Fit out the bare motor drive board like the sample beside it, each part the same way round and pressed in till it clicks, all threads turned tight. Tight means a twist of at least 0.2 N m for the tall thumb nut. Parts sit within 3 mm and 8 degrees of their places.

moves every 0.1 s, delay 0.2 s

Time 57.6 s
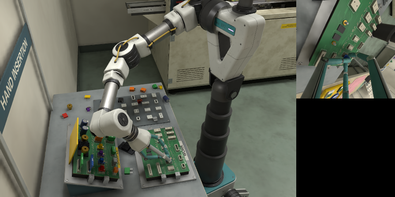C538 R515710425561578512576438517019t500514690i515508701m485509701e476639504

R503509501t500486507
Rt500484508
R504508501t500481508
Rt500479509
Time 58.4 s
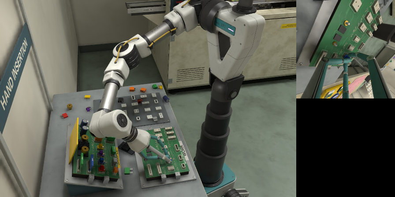C538 R514711425562578512576437517019t500514690i515508701m485509701e476639504

R503510501t500479509
R503512501501500501500t500481509
R503513501t500483509
Rt500484509
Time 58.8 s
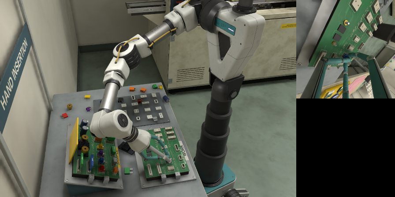C538 R515711425561578512576437517018t500513690i515508701m485509701e477639504

Rt500483509
Rt500481510
Rt500478510
Rt500476511
Rt500475511
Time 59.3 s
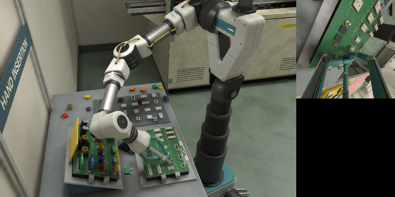C538 R514712425562578512576437517021t500516689i515508701m485509701e477640503

R505506501
R504500501
R501488501500500502500t500475511
R496473500499500502500
R487468501496499507500t500481508
R477474502490497516500t500495502
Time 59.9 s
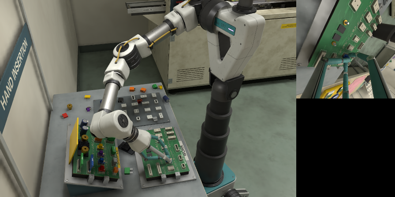C538 R515710425561578512576437517017t500510692i515508701m485509701e477639504

R472486504485495524500t500514494i500500499
R470496506481494529500t500518493m500500499
R470502506481494531500t500514494i501501499
R470506506481493531500
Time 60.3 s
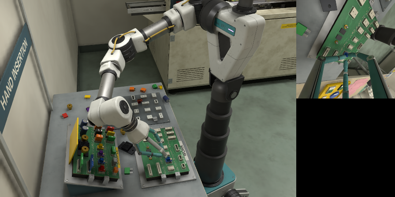C538 R508703425550586507583450524011t500498697i514508701m485509701e471631509

R470507505482493532500
R470508504483492532500
R471508505484492532500
R472509504485493532500
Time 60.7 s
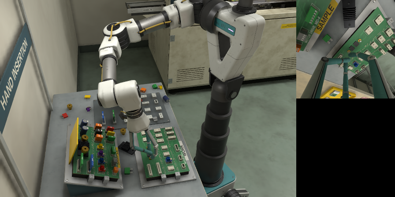C538 R496706426518598489592487537019t500512691i515509700m485509700e465623520

R473509504486493531500e496487513
R476509504488494529500e497490509
R481512502491495523500
R488519501494497516500
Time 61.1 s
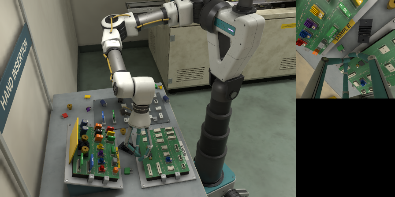C538 R484709426485595472586526543019t500512691i515509700m485509700e463618526

R493520500
R498515500
hold
hold
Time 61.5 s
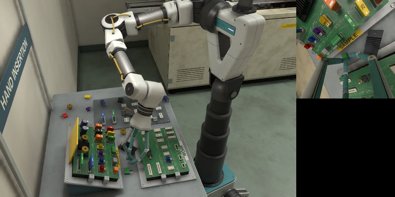C538 R477714426468587463577547544019t500512691i515509700m485509700e463619527

hold
hold
hold
Rt500488508i497499485m502499485
Ri498499448m501499448
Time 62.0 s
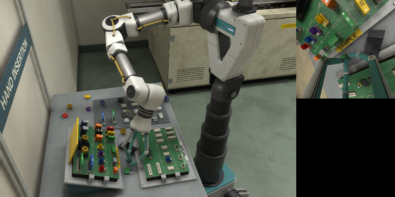C538 R477715426467587463576548544019t500512691i515509700m485509700e463620527

Rt500491506
hold
Ri504502492m497502491
Ri501501497
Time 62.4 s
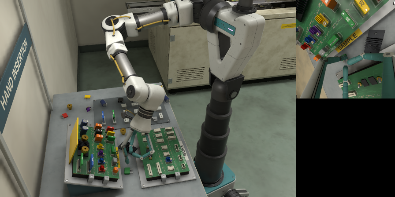C538 R477715426467587463576548544006t500500699i511507651m488507651e463620527

hold
Ri500500499
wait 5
R501505500
R500509500
R501510500
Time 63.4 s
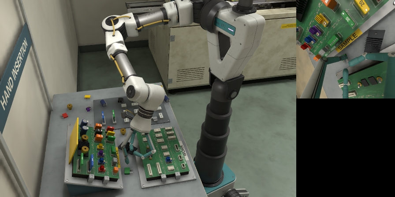C538 R477715426467587463576548544008t500500699i513508646m486508646e463620527

hold
hold
hold
R501499500
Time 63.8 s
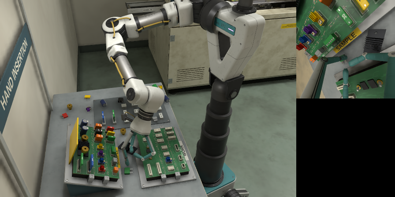C538 R477718427467587463576548544008t500500699i513508646m486508646e463622527

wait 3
R501501499
R501504499
R501505499
R501505500
R501503499
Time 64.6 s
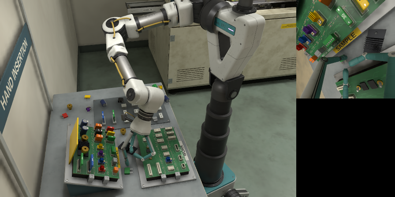C538 R477719427467587463576548544008t500500699i513508646m486508646e464622527

R502502498
R502501495
R502500493
R502499492
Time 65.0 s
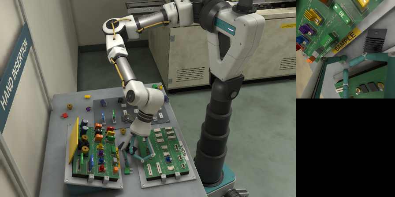C538 R477720426467587463576548544008t500500699i513508646m486508646e464623527

R502499492
R501499492
R501499492
R501499492
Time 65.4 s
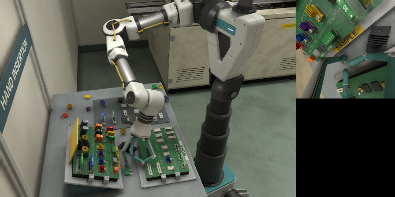C538 R477721424467587463576548544008t500500699i513508646m486508646e464624525

R502499492
R502499492e501498493
R502499492
R501498492
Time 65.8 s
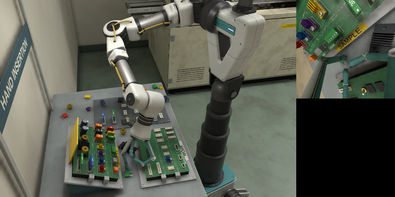C538 R477721422467587463576548544008t500500699i513508646m486508646e465624523

R501499492
R501499492
R502499491
R502499491
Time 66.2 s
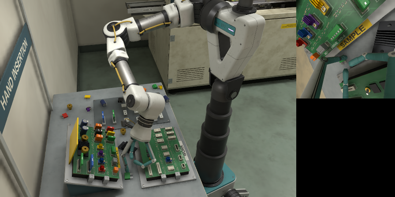C538 R477720419467587463576548544008t500500699i513508646m486508646e465623520

R502499492
R501499492
R501499492
R501499492
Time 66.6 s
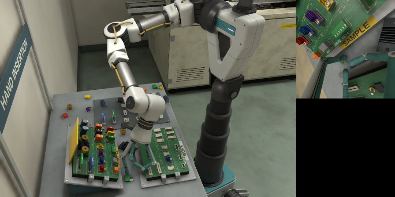C538 R477720417467587463576548544008t500500699i513508646m486508646e466624518

R502499492
R502499492
R501499492
R501499493
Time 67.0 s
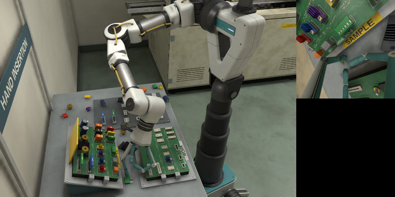C538 R477721415467587463576548544008t500500699i513508646m486508646e467624516

hold
hold
hold
hold
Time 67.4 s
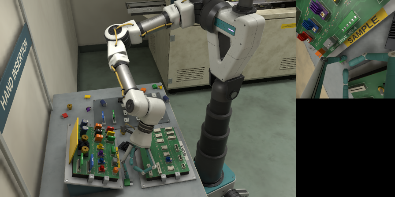C538 R477721412467587463576548544008t500500699i513508646m486508646e467625515

R501496500
R501491501
R501483502
R501478503
R502482503
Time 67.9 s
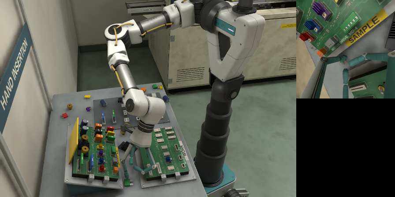C538 R477720412467587463576548544008t500500699i513508646m486508646e467624515

R501489502
R501495500
hold
hold
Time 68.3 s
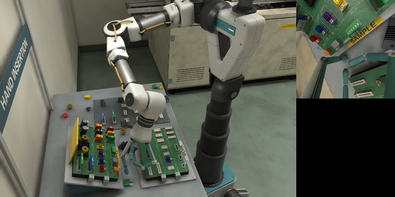C538 R477714413467587463576548544008t500500699i513508646m486508646e466621516

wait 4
R503499493502501506500e505496483
R504500486504503511500
R505499481505504514500
R505500482505504513500
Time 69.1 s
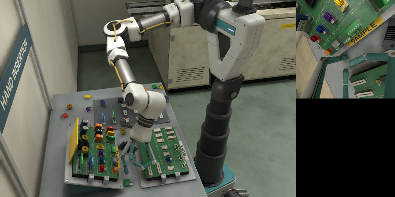C538 R477714413466587463576548544008t500500699i513508646m486508646e466621515

R503499488503503509500
hold
hold
hold
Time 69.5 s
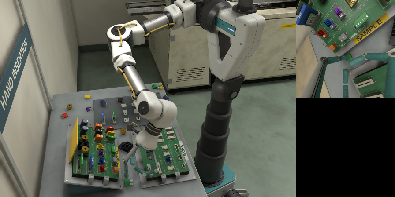C538 R477714408453583469570556543008t500500699i513508646m486508646e471620503

hold
hold
hold
hold
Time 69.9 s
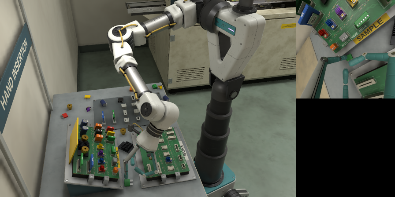C538 R477714408452582469570557543008t500500699i513508646m486508646e472620502

R501500500
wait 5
R501503499
R502507499
R502510500
R502511500
R501509500
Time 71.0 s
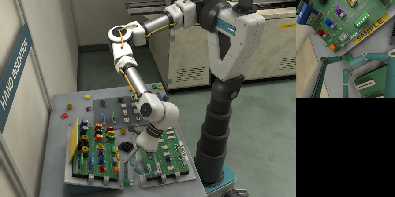C538 R477715408452582469570557543008t500500699i513508646m486508646e472621502

R501508500
R501506499
R502505499
hold
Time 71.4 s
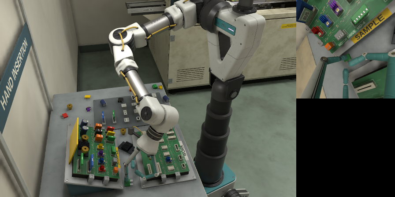C538 R477718408452582470570557543008t500500699i513508646m486508646e473623501

R502502500
hold
R501502500501500500500t500501500
hold
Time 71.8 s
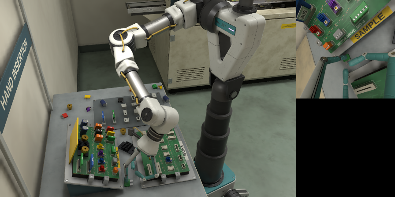C538 R477719408451582469570557543009t500499699i513508646m486508646e473624501

hold
R502500498
R503499496t500502500
R505499493
R507499491t500502500
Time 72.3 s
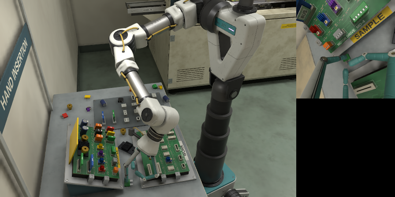C538 R477719408451582470570557543009t500499700i513508646m486508646e473624501

R508499490
R508500489
R508500489
R508500489
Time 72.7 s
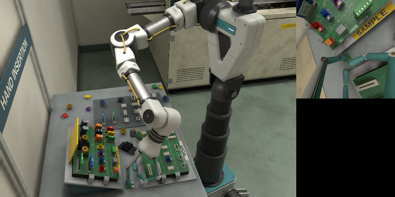C538 R479719405451582470570557543008t500500700i513508646m486508646e474624499

R508500489
R508500489
R508500489
R508500489
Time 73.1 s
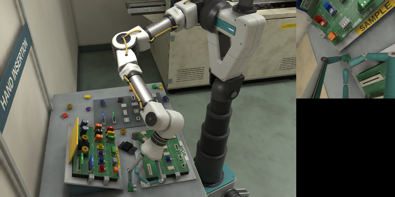C538 R481719402451582470570557543008t500500700i513508646m486508646e476625496

R508500489e506499490
R508500489
R508500489t500501499
R508500489
